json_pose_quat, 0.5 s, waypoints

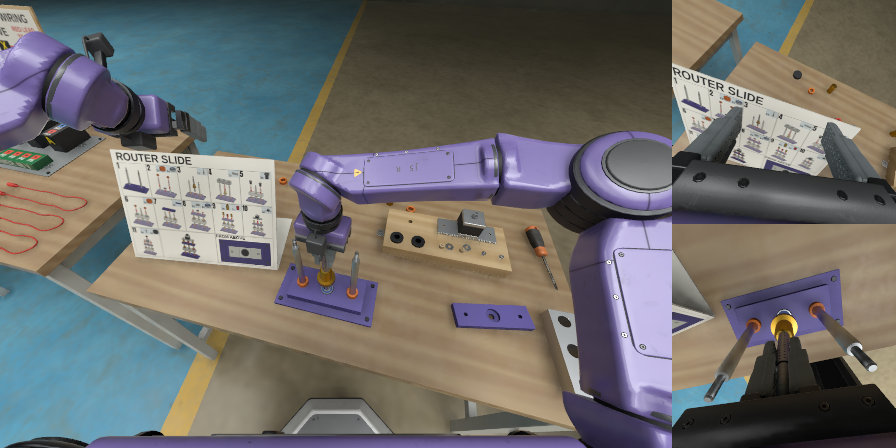R 422 23 173, 0 0 -100, -31 -95 0, 16. L 574 311 371, 71 5 -71, 7 -100 0, 94. Base. Head 0 50. Camera 128 0 636, 64 0 -77, 0 -100 0
{"right": {"position": [0.422, 0.023, 0.173], "rotation": [0.000, 0.988, -0.155, 0.002], "gripper": 0.016}, "left": {"position": [0.574, 0.311, 0.371], "rotation": [0.013, -0.923, -0.032, -0.383], "gripper": 0.094}, "base": [0.000, 0.000, 0.000], "head": [-0.001, 0.872]}

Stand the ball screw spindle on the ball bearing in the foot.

{"right": {"position": [0.422, 0.023, 0.167], "gripper": 0.000}, "left": {"position": [0.573, 0.310, 0.371]}}
